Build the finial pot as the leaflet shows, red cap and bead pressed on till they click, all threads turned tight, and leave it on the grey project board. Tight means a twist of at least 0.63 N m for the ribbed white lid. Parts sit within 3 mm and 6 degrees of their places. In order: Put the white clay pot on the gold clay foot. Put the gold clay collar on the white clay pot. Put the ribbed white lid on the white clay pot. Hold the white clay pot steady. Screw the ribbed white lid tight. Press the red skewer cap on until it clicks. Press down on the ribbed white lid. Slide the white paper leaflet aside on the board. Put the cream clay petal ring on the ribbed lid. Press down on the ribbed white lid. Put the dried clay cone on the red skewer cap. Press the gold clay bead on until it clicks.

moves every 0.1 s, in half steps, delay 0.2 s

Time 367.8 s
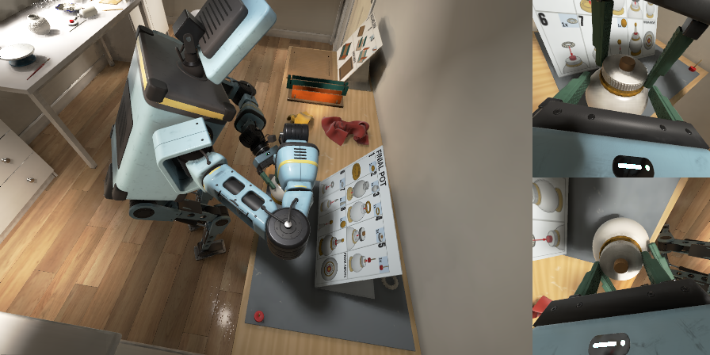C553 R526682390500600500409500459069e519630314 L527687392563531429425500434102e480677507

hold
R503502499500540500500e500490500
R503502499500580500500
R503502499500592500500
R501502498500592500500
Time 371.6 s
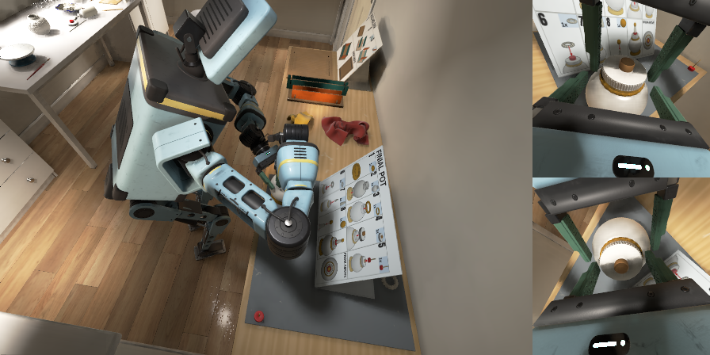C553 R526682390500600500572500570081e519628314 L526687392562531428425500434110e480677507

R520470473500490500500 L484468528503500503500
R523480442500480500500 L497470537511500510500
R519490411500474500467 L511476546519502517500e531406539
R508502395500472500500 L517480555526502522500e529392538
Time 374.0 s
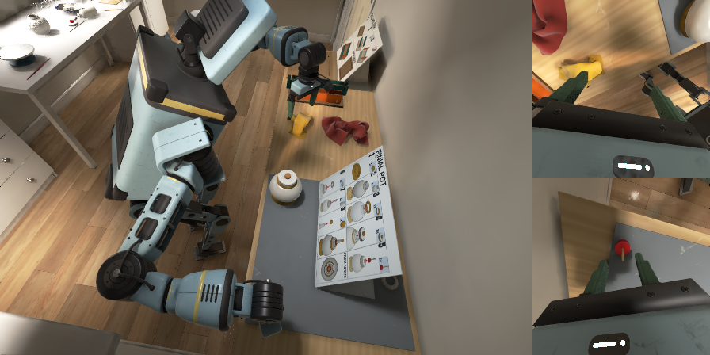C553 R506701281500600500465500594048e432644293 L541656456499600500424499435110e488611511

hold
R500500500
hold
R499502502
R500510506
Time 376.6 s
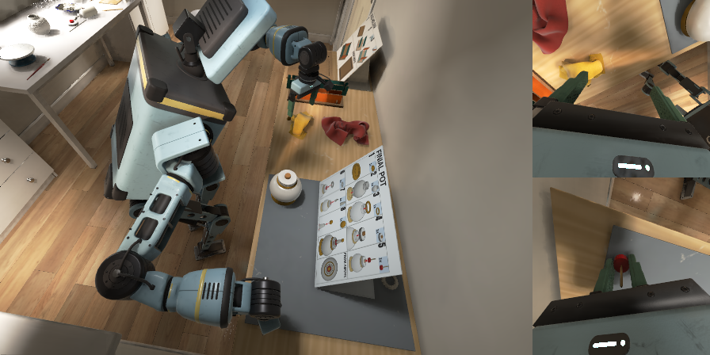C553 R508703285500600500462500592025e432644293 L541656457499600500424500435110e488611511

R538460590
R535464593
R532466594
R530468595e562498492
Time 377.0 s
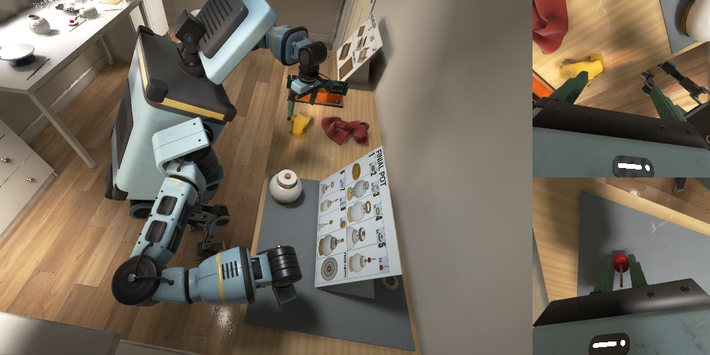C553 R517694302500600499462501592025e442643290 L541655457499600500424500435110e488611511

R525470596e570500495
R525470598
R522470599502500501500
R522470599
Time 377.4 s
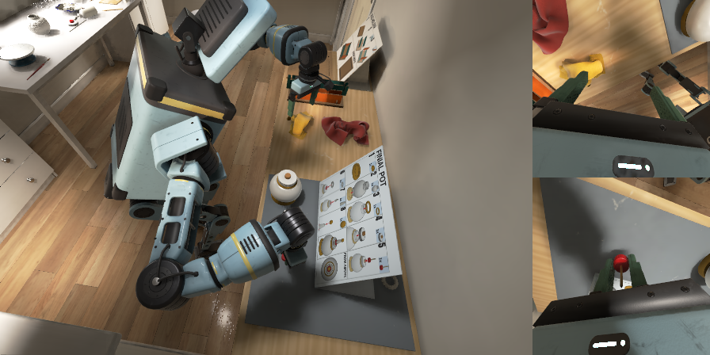C553 R524686323500600499462501592025e456641288 L541655457500600500424500435110e488610511

R520474600
R518474600
R515474601
R513476602
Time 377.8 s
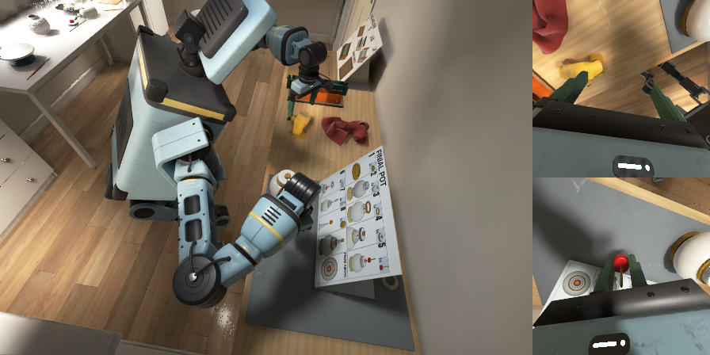C553 R528680344500600500462500592025e476636290 L541655457499600500424500435110e488611511

R510478603
R506478604
R500480602e588470563
R490486594e576470561
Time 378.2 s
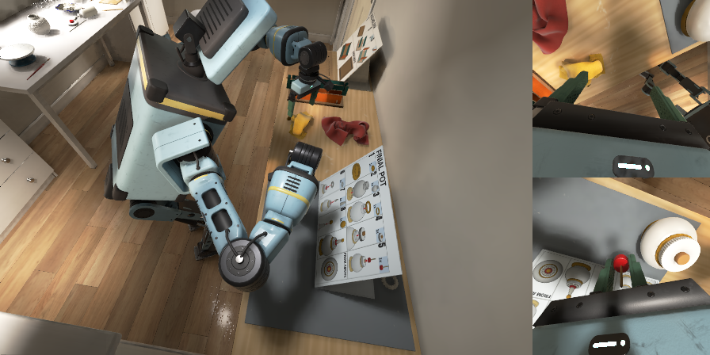C553 R531675366500600500462500592025e498631298 L541655457499600500424500435110e488611511

R482492581e561476556
R479500552e537484539
R482502528e517490519
R488502511e506498506
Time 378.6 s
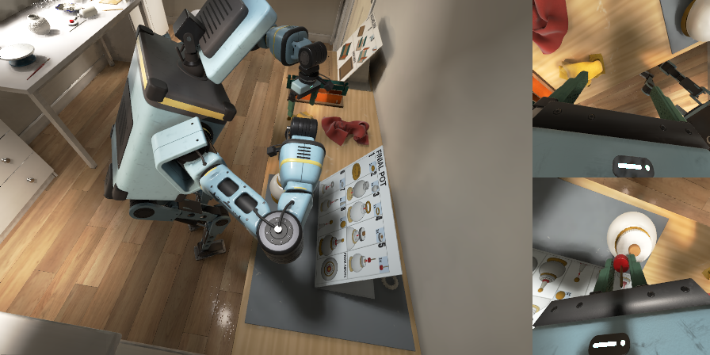C553 R529672386500600499462500592025e516625312 L541656457499600500424500435110e488611511

R495500502
hold
hold
R501508498
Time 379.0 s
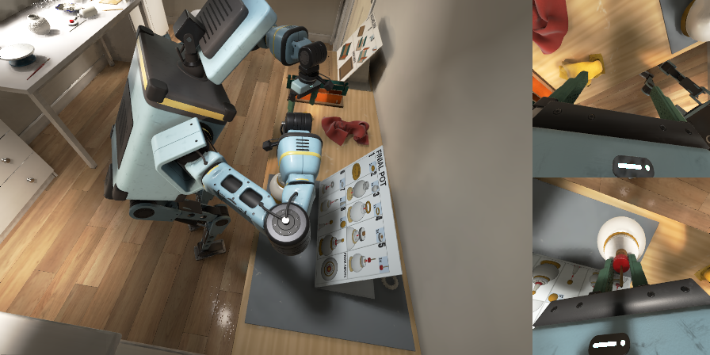C553 R526672390500600500462500592027e518624315 L541655457499600500424500435110e488611511

R501516498
R500520500
R500518500
R500516500
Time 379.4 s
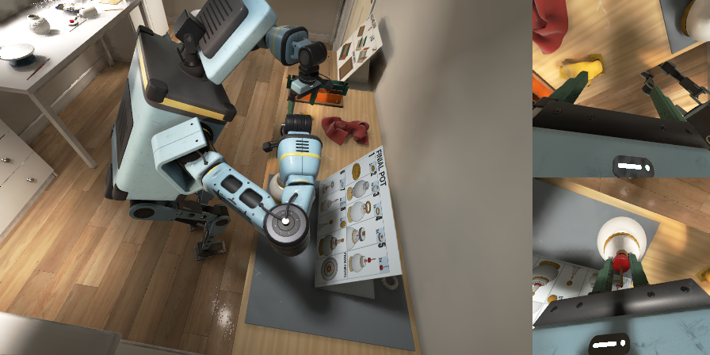C553 R527674390500600500462500592028e518625314 L541656457499600500424500435110e488611511

R502516501
R500516500
R500516500501500498500
R500514500
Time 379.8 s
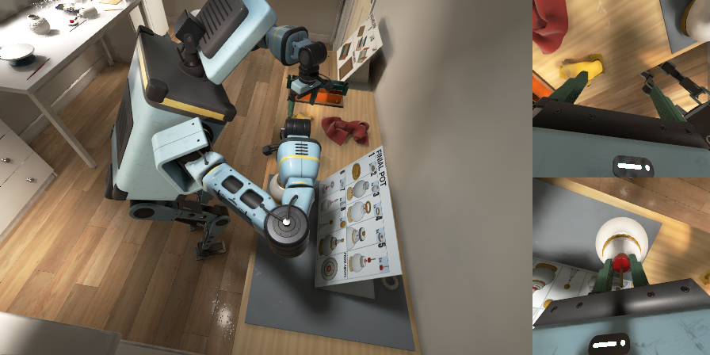C553 R527678390500600500462500592029e518626314 L541655457499600500424500435110e488611511

R500514500
R503518499
R503518499
hold
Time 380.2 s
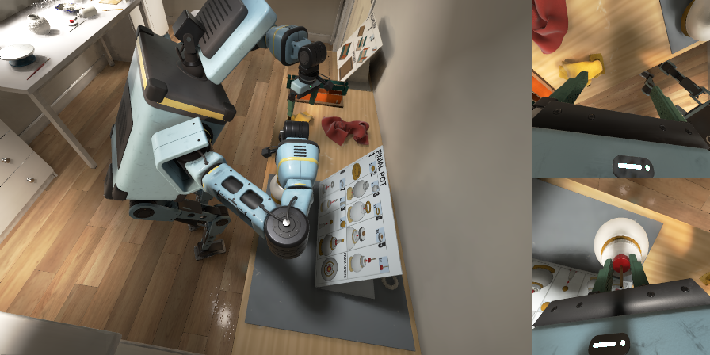C553 R526679390501600500462500592029e518627314 L541655457499600500424500435110e488611511

hold
R503510499
R501502498499500502513
R501500498
hold
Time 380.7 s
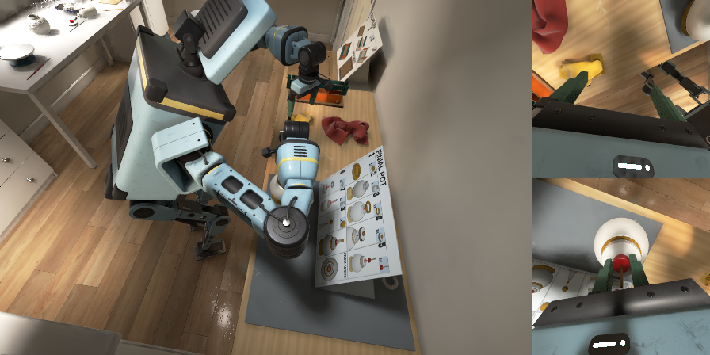C553 R526679390500600500462500592029e518627314 L541656457499600500424500435110e488611511

R500500500
R500498500
R500486500
R501472503
R508466507501494498500
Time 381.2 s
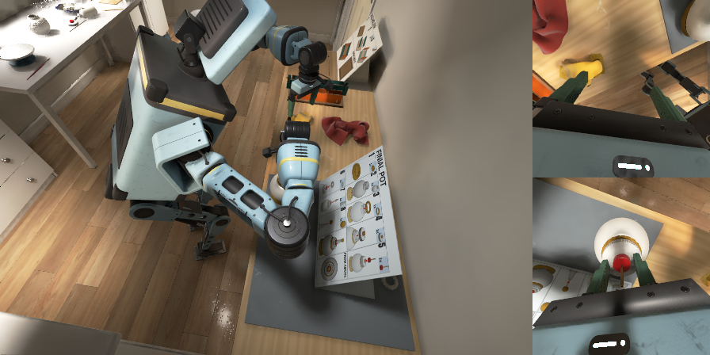C553 R527679390500600500462500592042e518627314 L541655457499600500424500435110e488611511

R517464512500486500500
R534456512500476500500
R546448508500468500508
R549446498500466500500e507478515
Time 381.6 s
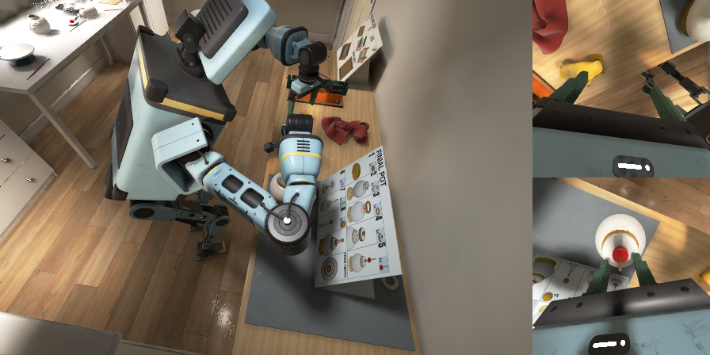C553 R528673391500600500457500590042e519625316 L541655457499600500424500435110e488611511

R549446488498466499500e502478507
R548446479498466499500
R547448474500466500500
R545450469500466500500
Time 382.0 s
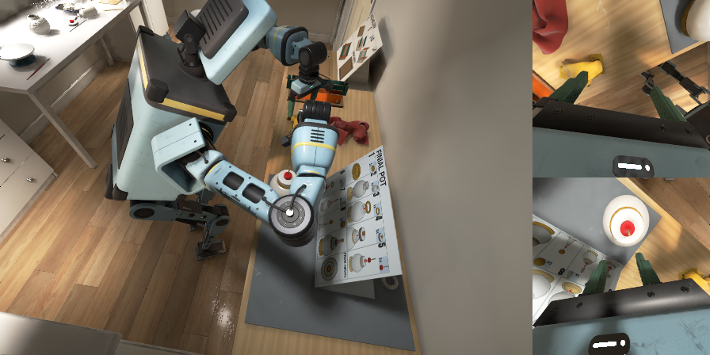C553 R539661391500600500436500577050e521621318 L541656457499600500424500435110e488611511

R544450465500466500500
R543452458500466500500
R539456455500466500500
R535458449499466497500
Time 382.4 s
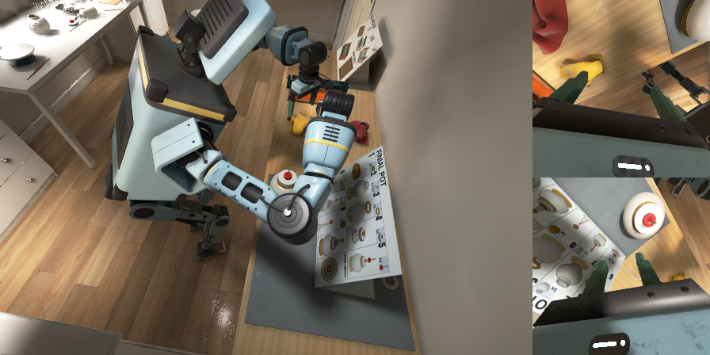C553 R549650384500600500418500558050e521619318 L541655457499600500424500435110e488611511

R530460445499466497500
R519470441500466500500e479492480
R507480439500468500500e470486472
R496490452498476499500e471494473
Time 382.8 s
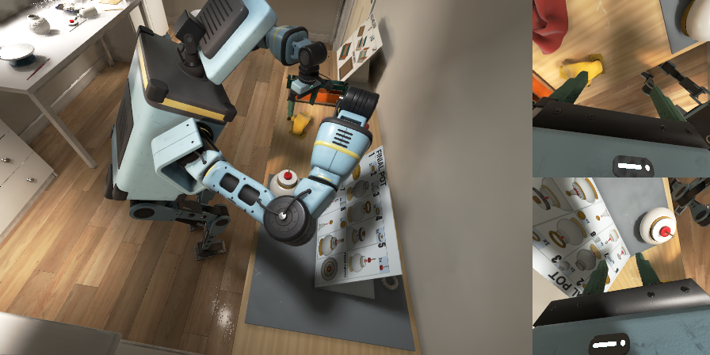C553 R557640373500600500406500535050e519618316 L541655457499600500424500435110e488611511

R489500471498486499500e479502480
R491504488500492500500
hold
R500500500
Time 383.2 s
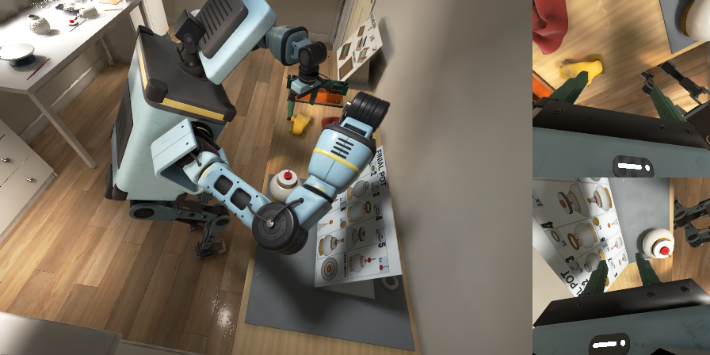C553 R557638363500600500401500517050e513617310 L541656457499600500424500435110e488611511

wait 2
B501498500
B502493500
B504488500
L503502497502500501500 B505483501
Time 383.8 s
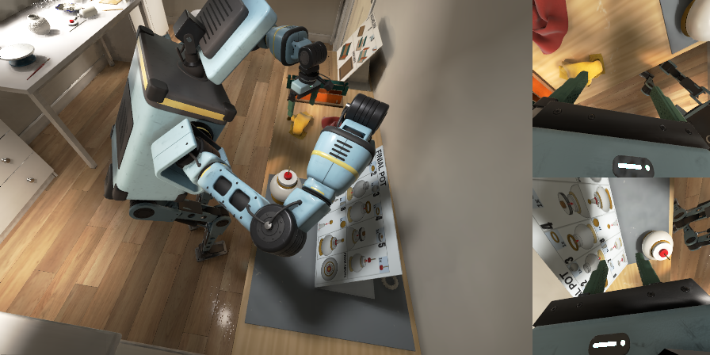C553 R556638363500600500401500516050e513617310 L541655457499600500424500435110e488611511

B506479501
L500500500 B508475501
B509472501
B510469501
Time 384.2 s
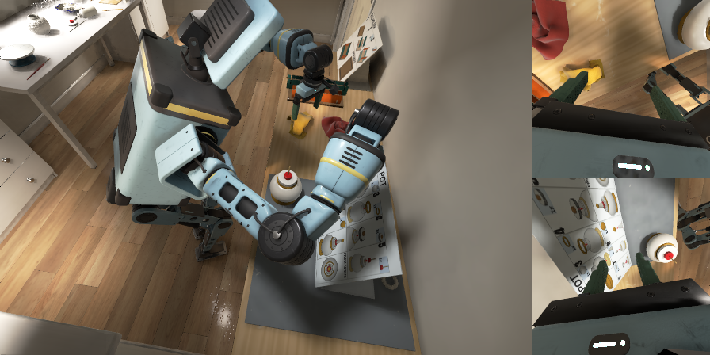C553 R561638357500600500401500516050e517617305 L546656451499600501424500435110e493611505

B510467501
B511465501
B511464501
B512463501
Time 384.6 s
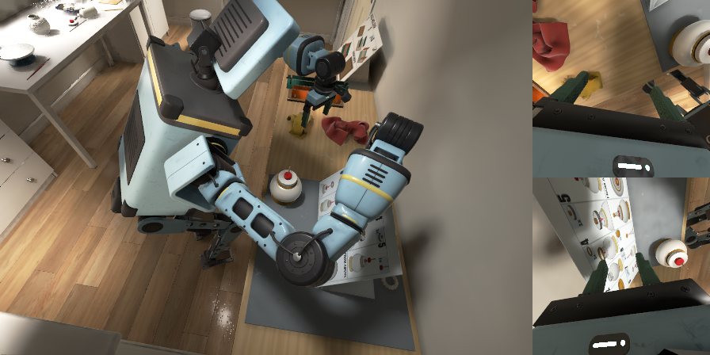C553 R570638347500600500401500515050e527617294 L555656441499600501425500434110e501611495

B512463502
B511464502
B510466501
B510469501
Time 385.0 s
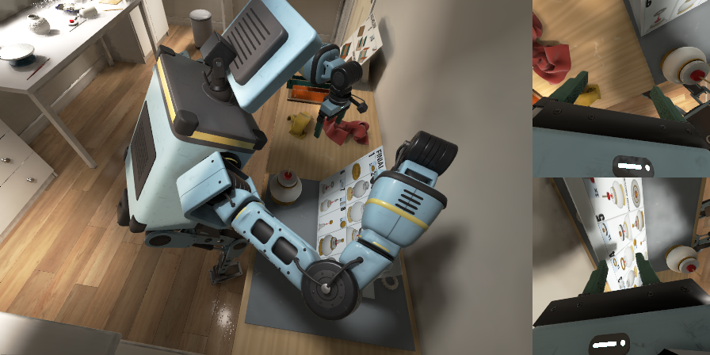C553 R581638334500600500401500515050e538617282 L565656428499600501425500434110e512611482

B509471501
B508474501
B507478501
B506482500
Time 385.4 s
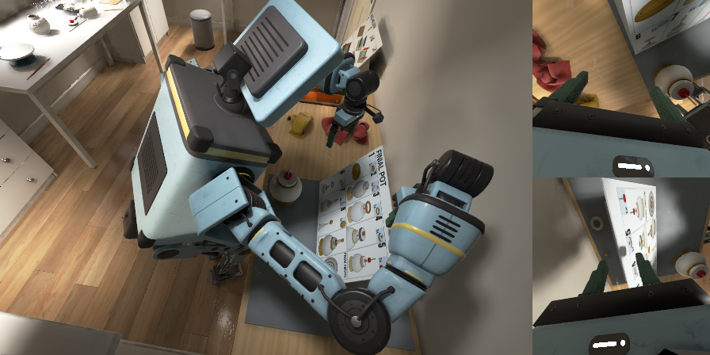C553 R592638322500600500401500515050e550617268 L576656416499600501425500434110e523611468

B504486500
B502491500
hold
hold
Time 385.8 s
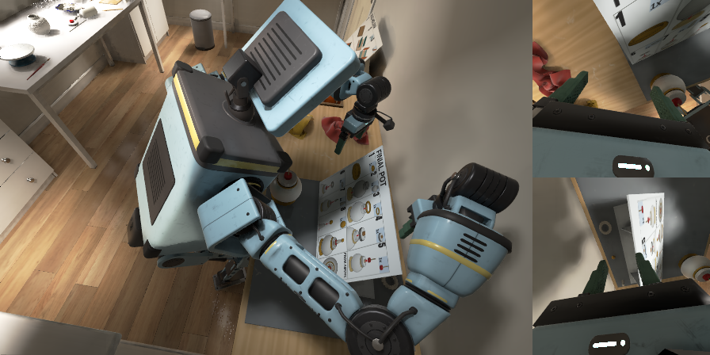C553 R597638317500600501401500515050e553617264 L580656411499600501425500434110e526611464

hold
hold
hold
hold
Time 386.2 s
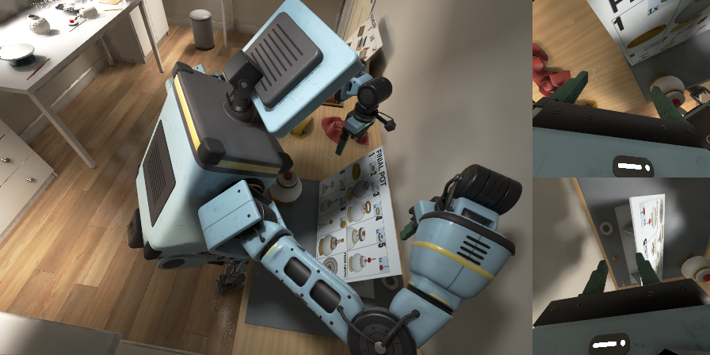C553 R597638316500600500401500514050e554617263 L580656410499600501425500434110e527611463

hold
R495502509501500513500e505488508
R491506518504502525500e513482517
R488512527503502531500e517480523
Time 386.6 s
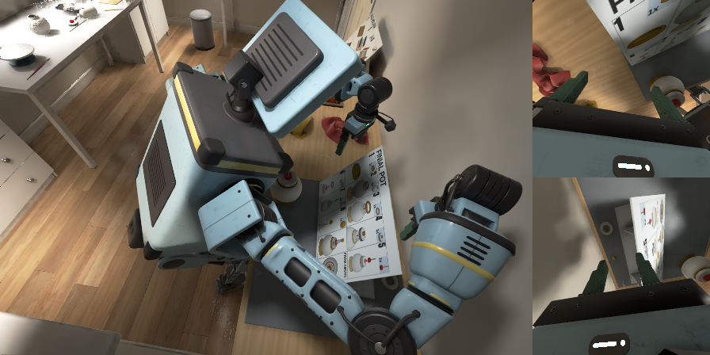C553 R597638316500600500401500514050e554617263 L581656410499600501425500434110e527611463

R483518530504502536500e519486524
R480520527506502536500e518492521
R479524522506502536500e516498519
R477526517506502534500e511506510
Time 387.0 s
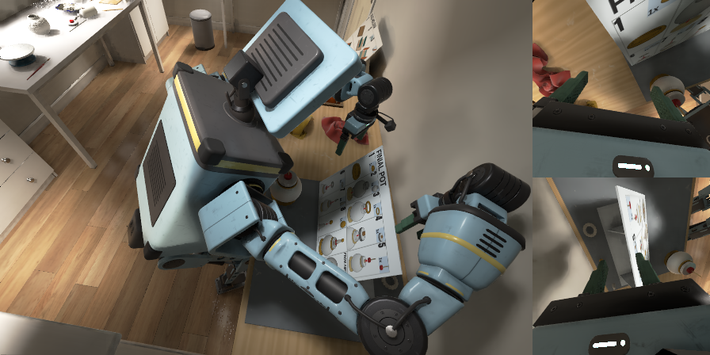C553 R594640321478597503404477515050e557613268 L581656410499600501425500434110e527611463

R476530508506500530500e507508505
R477530504504500518500
R482530502
R487524501
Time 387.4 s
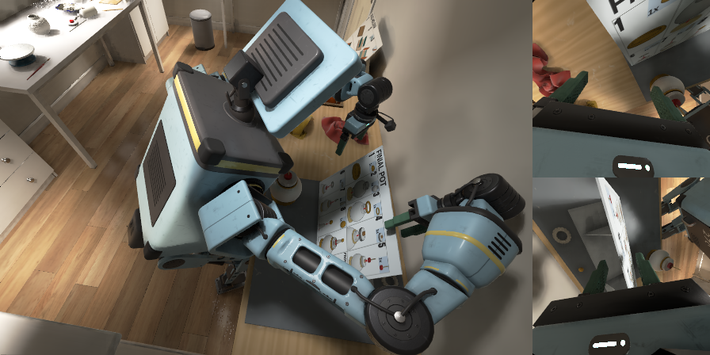C553 R589646325454588508413453515050e560614270 L581656410499600501425500434110e527611463

R491514501
R496506500
hold
hold
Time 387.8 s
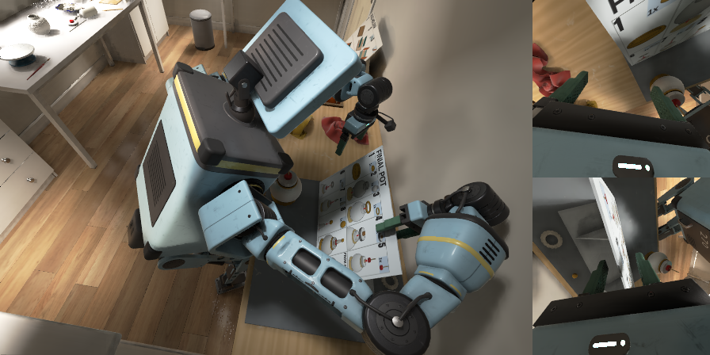C553 R586651325451587508414450515050e559616269 L581656410499600501425500434110e527611463

R500500500500500500460
R500500500500500500460
R500500500500500500460
hold
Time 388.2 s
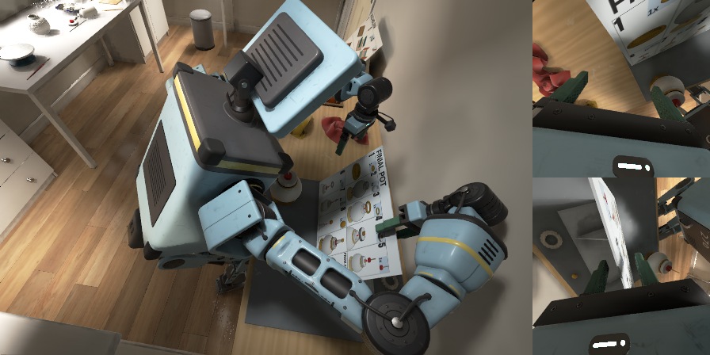C553 R586651325451587508414450515040e559617268 L581656410499600501425500434110e527611463

hold
hold
hold
hold
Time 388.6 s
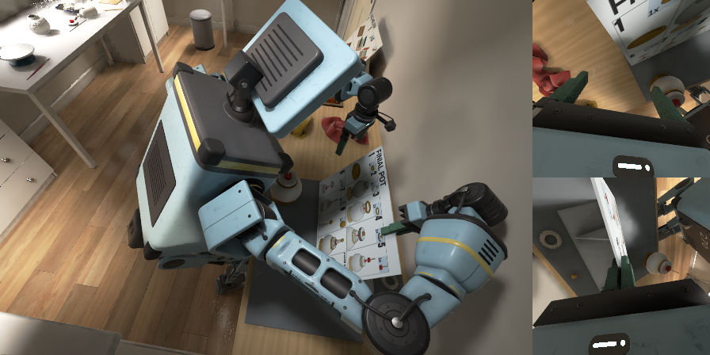C553 R586651325451587508414450514003e559617268 L581656410499600501425500434110e527611463

R497496501
R490494503
R475494504498504499500
R463496503500506500500
R458498504500506500500
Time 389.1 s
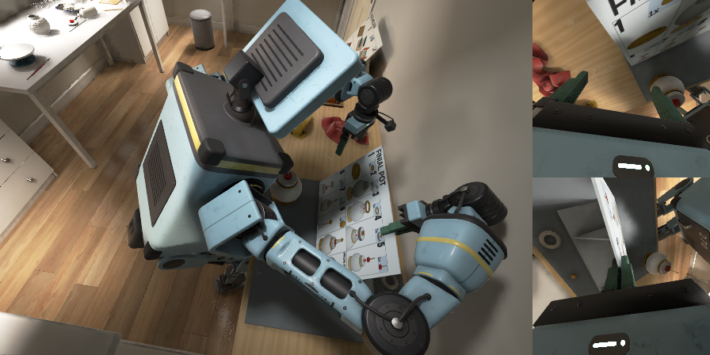C553 R585651326451587508414450514003e559617268 L581656410499600501425500434110e527611463

R460500504
R471504504499502502500
R484506503499502502531
hold
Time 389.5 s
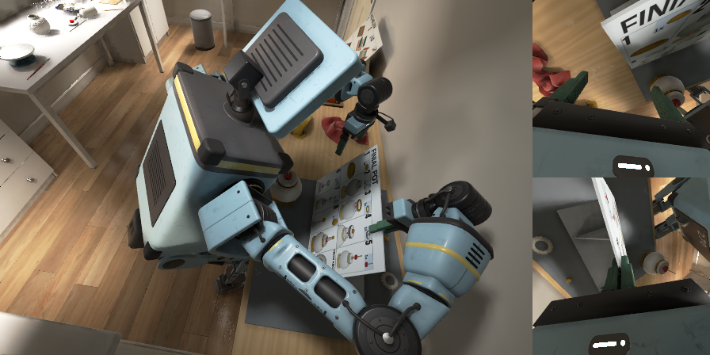C553 R576651327452587511415451518003e555618264 L581656410499600501425500434110e527611463

R498502499
hold
R500498500500500500516
R505490498
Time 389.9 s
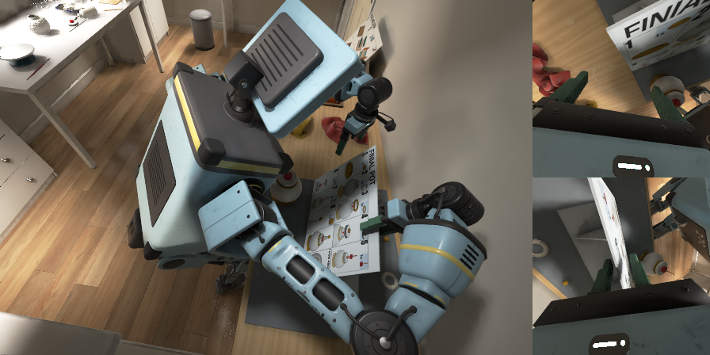C553 R574651327452587511415451519034e554619263 L581656410499600501425500434110e527611463

R511480498
R518470496498498493500
R525462494496498482500
R530462494493500472500
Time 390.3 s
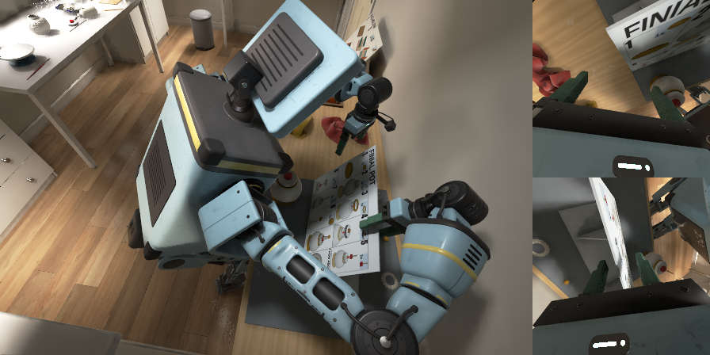C553 R575649327452587511415451519050e554618263 L581656410499600501425500434110e527611463

R530464494491502467500
R528468493492500463500
R525472494491500460500
R521480495490500462500e497500497
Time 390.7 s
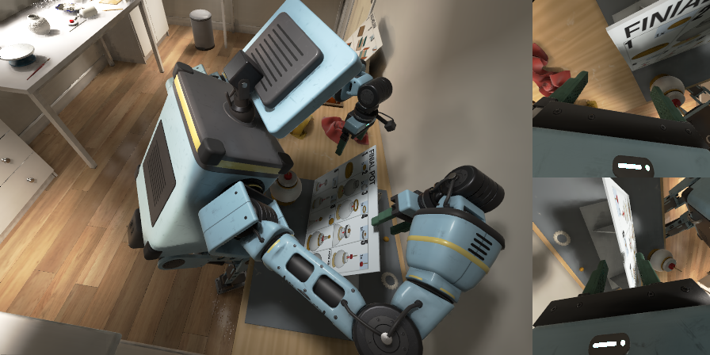C553 R582641325469595507407468521050e555615265 L581656410499600501425500434110e527611463

R516486497492500465500e500510496
R509496499495500479500e498506495
hold
R500500500
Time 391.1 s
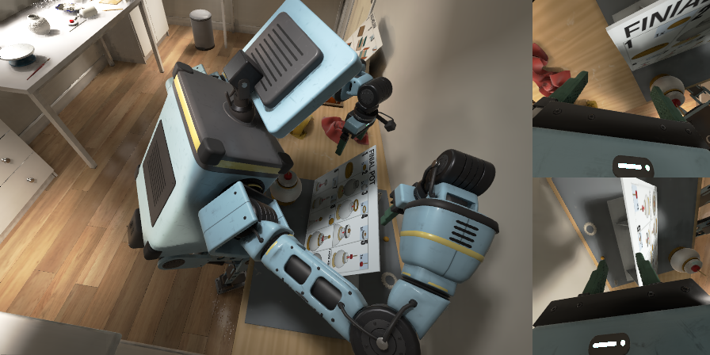C553 R586637324497600500402497522050e554614264 L581655410499600501425500434110e527611463

hold
R503500499500498500521
R514508490500494500500
R528518483500488500500
R542542479500478500500
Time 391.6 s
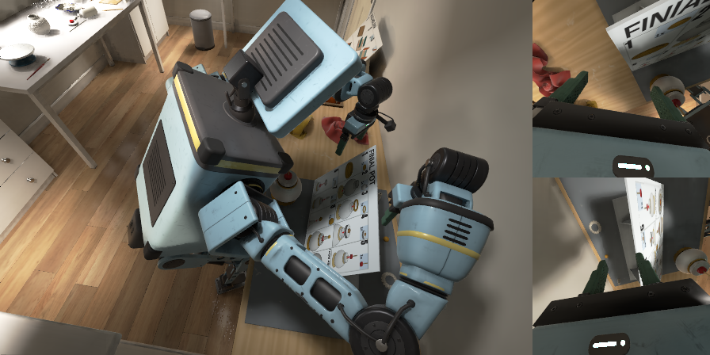C553 R587637324500600500402500521051e554614264 L581656410499600501425500434110e527611463

R553568477500468500500
R553586477500464500500
R548592479500464500500
R544596480501462498500
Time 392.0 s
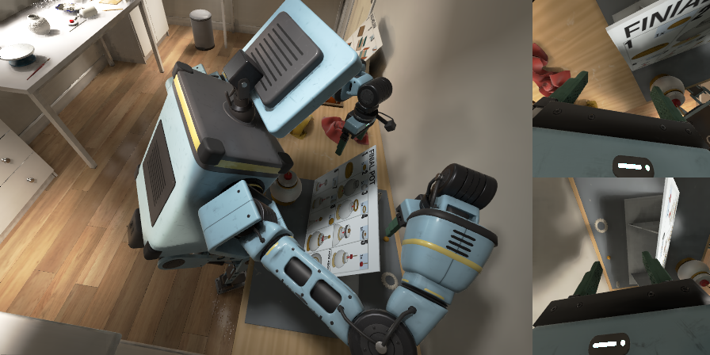C553 R595645320500600500400500505071e554618263 L581656410499600501425500434110e527610463

R540598478501462498500
R537600475500464500500e496522494
R532602476498466499500e496518494
R527602478499466497500e499518497
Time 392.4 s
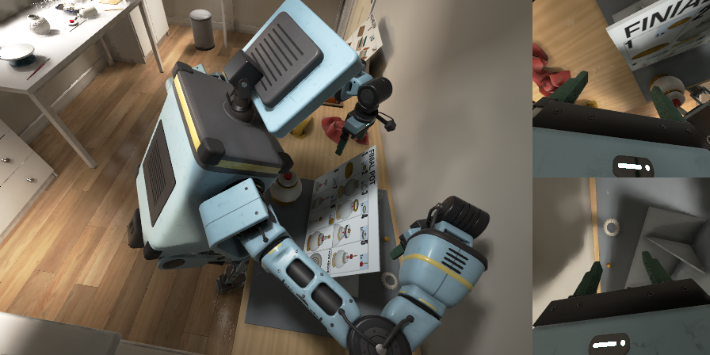C553 R606669315500600500404500474071e553626261 L581656410499600501425500434110e527611463

R521602478501466498500
R513598477500470500500
R508588479500474500500
R503562486501480498500
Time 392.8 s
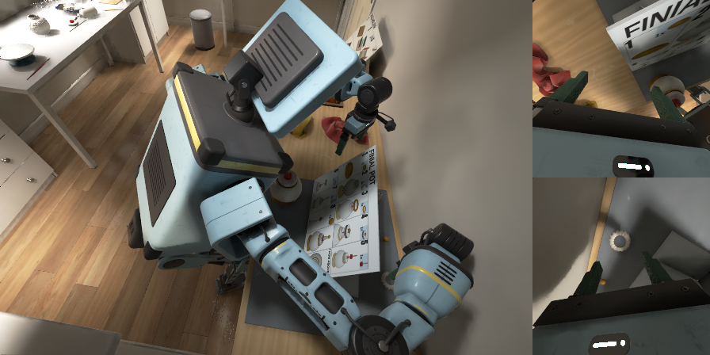C553 R611689310500600500412500452071e553629261 L581656410499600501425500434110e527611463

R502538490501488498500
R500518496
R501504498500498500500
hold
